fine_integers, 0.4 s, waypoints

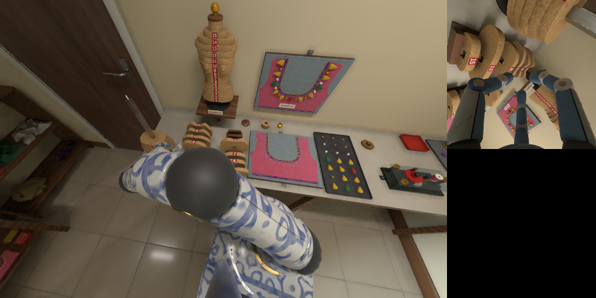R 267 501 187, 80 13 -58, 55 20 81, 33, tips 0 -25 147, 21 12 146, -21 12 147. Base. Camera 5 174 744, 50 18 -84, 33 -94 0
26742,50085,18684,14222,18591,8734,3289,0,-2480,14691,2092,1244,14640,-2086,1226,14656,0,0,0

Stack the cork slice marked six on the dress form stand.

31003,36727,17496,16772,22155,4239,3297,0,-2478,14695,2123,1256,14651,-2076,1209,14613,3,-10,-1
